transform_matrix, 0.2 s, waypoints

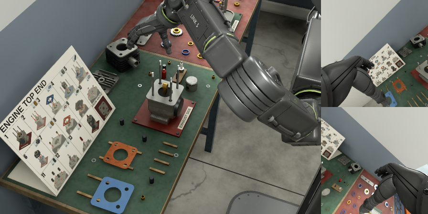R 463 -352 1307, 2 3 -100, 100 -7 1, 81, tips 13 -10 103, 18 89 104, 3 90 105, -11 90 102, -24 88 86. L 504 147 1283, 0 0 -100, -100 0 0, 81, tips 13 10 103, 18 -89 104, 3 -90 105, -11 -90 102, -24 -88 86. Base. Camera 170 928 1954, 25 -64 -73, -93 -37 1
right matrix: 0.065 0.998 0.017 0.463 0.997 -0.065 0.028 -0.352 0.029 0.015 -0.999 1.307; gripper: 0.081; thumb: 0.013 -0.010 0.103; index: 0.018 0.089 0.104; middle: 0.003 0.090 0.105; ring: -0.011 0.090 0.102; little: -0.024 0.088 0.086
left matrix: 0.000 -1.000 -0.002 0.504 -1.000 0.000 0.000 0.147 0.000 0.002 -1.000 1.283; gripper: 0.081; thumb: 0.013 0.010 0.103; index: 0.018 -0.089 0.104; middle: 0.003 -0.090 0.105; ring: -0.011 -0.090 0.102; little: -0.024 -0.088 0.086
base: 0.000 0.000 0.000

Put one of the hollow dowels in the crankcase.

right matrix: 0.223 0.972 0.075 0.435 0.962 -0.231 0.144 -0.434 0.157 0.040 -0.987 1.272
left matrix: 0.000 -1.000 -0.001 0.503 -1.000 0.000 0.000 0.147 0.000 0.001 -1.000 1.283
